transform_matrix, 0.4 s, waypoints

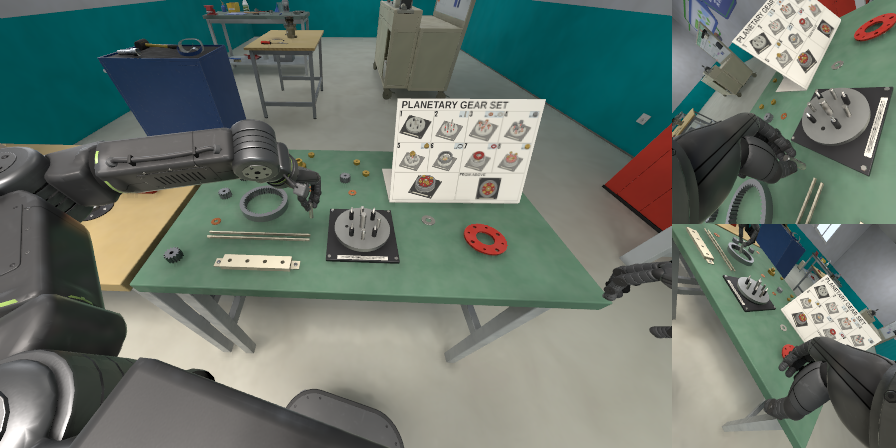R 353 -341 191, 0 -1 -100, 82 58 0, 40, tips 13 13 105, 18 66 105, 3 65 105, -10 66 102, -23 68 92. L 482 183 143, 0 0 -100, -96 28 1, 3, tips 13 -31 105, 20 -47 106, 5 -46 106, -8 -35 50, -18 -34 45. Base. Head 16 47. Camera 129 21 495, 65 18 -74, 27 -96 0
right matrix: -0.577 0.817 0.003 0.353 0.817 0.577 -0.005 -0.341 -0.006 0.000 -1.000 0.191; gripper: 0.040; thumb: 0.013 0.013 0.105; index: 0.018 0.066 0.105; middle: 0.003 0.065 0.105; ring: -0.010 0.066 0.102; little: -0.023 0.068 0.092
left matrix: -0.282 -0.959 -0.005 0.482 -0.959 0.282 0.002 0.183 0.000 0.005 -1.000 0.143; gripper: 0.003; thumb: 0.013 -0.031 0.105; index: 0.020 -0.047 0.106; middle: 0.005 -0.046 0.106; ring: -0.008 -0.035 0.050; little: -0.018 -0.034 0.045
base: 0.000 0.000 0.000
head: 0.273 0.827

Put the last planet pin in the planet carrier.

right matrix: -0.581 0.814 0.014 0.353 0.814 0.581 -0.012 -0.341 -0.017 0.004 -1.000 0.191; thumb: 0.013 0.012 0.105; index: 0.018 0.066 0.106; little: -0.023 0.067 0.092
left matrix: -0.212 -0.977 0.003 0.531 -0.977 0.212 0.003 0.109 -0.004 -0.003 -1.000 0.112; gripper: 0.000; thumb: 0.013 -0.036 0.103; index: 0.020 -0.044 0.104; middle: 0.005 -0.043 0.104
